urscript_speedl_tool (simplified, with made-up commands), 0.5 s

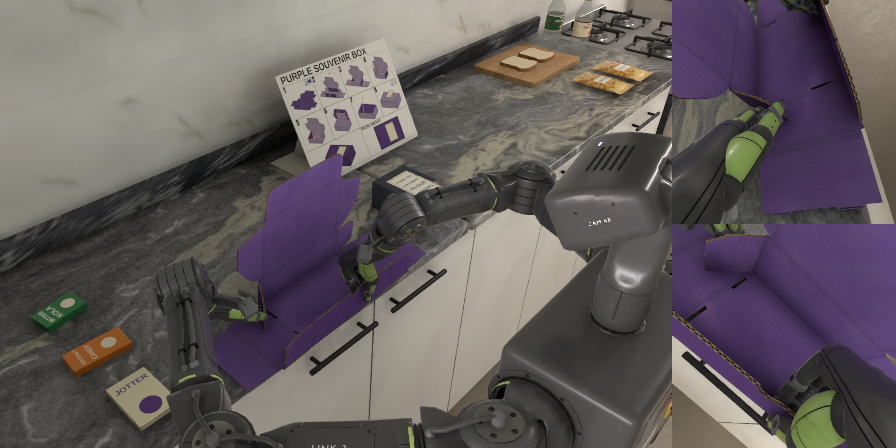R 51 817 936, 13 99 -9, -80 16 57, 0, tips 15 35 123, 21 49 125, 4 48 124, -12 45 120, -28 49 110. L -193 813 791, -8 99 -11, -36 -13 -92, 29, tips 55 -104 74, 24 -143 97, 4 -153 102, -17 -145 97, -39 -123 85. Base. Camera 1759, 0 57 82, 100 0 0

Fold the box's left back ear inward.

right: speedl(in_tool([0.000, 0.000, 0.000, 0.00, 0.00, 0.00]), a=5)
right: rq_move(255)
right: set_thumb([0.000, 0.000, 0.000])
right: set_index([0.000, 0.000, 0.000])
right: set_middle([0.000, 0.000, 0.000])
right: set_ring([0.000, 0.000, 0.000])
right: set_little([0.000, 0.000, 0.000])
left: speedl(in_tool([0.101, -0.068, -0.011, -0.11, 0.09, -0.41]), a=5)
left: rq_move(178)
left: set_thumb([0.000, 0.000, 0.000])
left: set_index([0.003, 0.001, -0.001])
left: set_middle([0.000, 0.000, 0.000])
left: set_ring([0.000, 0.000, 0.000])
left: set_little([0.000, 0.000, 0.000])
set_base([0.000, 0.000, 0.000])
